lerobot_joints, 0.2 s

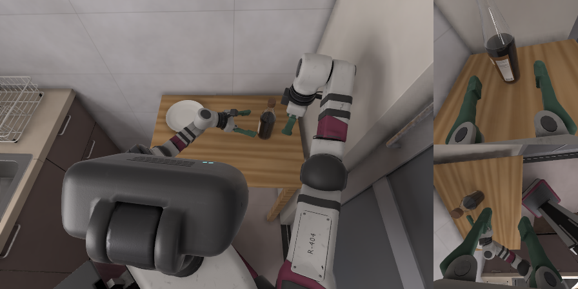R joints 94 -9 28 -161 111 99, 508 100 332, 1 2 -100, -90 -43 -2, 53. L joints 11 30 63 -78 43 -86, 546 280 110, 77 -52 -37, -56 -83 0, 100. Torso joints 774. Camera 78 -76 919, 31 40 -86, 74 -67 -5
{"right_j1.pos": 93.6, "right_j2.pos": -8.8, "right_j3.pos": 28.0, "right_j4.pos": -160.7, "right_j5.pos": 111.1, "right_j6.pos": 99.3, "right_grip.pos": 53, "left_j1.pos": 10.6, "left_j2.pos": 29.7, "left_j3.pos": 63.3, "left_j4.pos": -77.9, "left_j5.pos": 43.2, "left_j6.pos": -86.0, "left_grip.pos": 100, "t1.pos": 774.3}

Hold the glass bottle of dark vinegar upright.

{"right_j1.pos": 95.6, "right_j2.pos": -8.6, "right_j3.pos": 24.6, "right_j4.pos": -160.6, "right_j5.pos": 110.5, "right_j6.pos": 98.8, "right_grip.pos": 53, "left_j1.pos": 10.7, "left_j2.pos": 29.7, "left_j3.pos": 63.2, "left_j4.pos": -78.0, "left_j5.pos": 43.2, "left_j6.pos": -85.9, "left_grip.pos": 100, "t1.pos": 774.3}
